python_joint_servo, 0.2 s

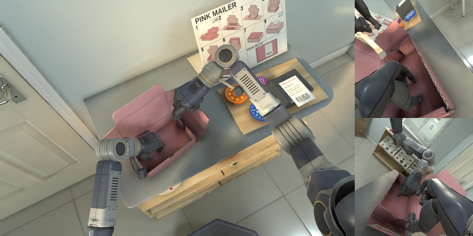R joints 25 57 -40 60 90 -97 -77, 539 -90 137, -1 32 -95, -15 94 32, 26, tips 16 19 106, 16 77 107, 6 43 74, -10 40 66, -21 39 60. L joints 28 46 -61 76 66 -75 -48, 510 51 16, 0 1 -100, -21 98 1, 19, tips 16 -20 124, 16 -65 124, 6 -43 73, -10 -41 64, -21 -39 58. Torso joints 550. Base. Camera 166 83 915, 43 -17 -89, -46 -88 -6
right.servo_j([0.428, 1.001, -0.691, 1.041, 1.569, -1.685, -1.342])
right.gripper.move(0.026)
right.move_thumb(0.016, 0.019, 0.106)
right.move_index(0.016, 0.077, 0.107)
right.move_middle(0.006, 0.043, 0.074)
right.move_ring(-0.010, 0.040, 0.066)
right.move_little(-0.021, 0.039, 0.060)
left.servo_j([0.493, 0.806, -1.057, 1.328, 1.158, -1.312, -0.843])
left.gripper.move(0.019)
left.move_thumb(0.016, -0.020, 0.124)
left.move_index(0.016, -0.065, 0.124)
left.move_middle(0.006, -0.043, 0.073)
left.move_ring(-0.010, -0.041, 0.064)
left.move_little(-0.021, -0.039, 0.058)
torso.move(0.550)
base.move(0.000, 0.000, 0.000)

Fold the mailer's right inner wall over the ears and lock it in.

right.servo_j([0.506, 1.021, -0.652, 0.989, 1.584, -1.764, -1.476])
right.gripper.move(0.028)
right.move_thumb(0.016, 0.017, 0.107)
right.move_middle(0.006, 0.043, 0.073)
right.move_ring(-0.010, 0.040, 0.065)
right.move_little(-0.021, 0.039, 0.059)
left.servo_j([0.492, 0.791, -1.065, 1.306, 1.152, -1.297, -0.865])
left.gripper.move(0.021)
left.move_thumb(0.015, -0.021, 0.124)
left.move_index(0.015, -0.072, 0.125)
left.move_middle(0.006, -0.044, 0.072)
torso.move(0.549)
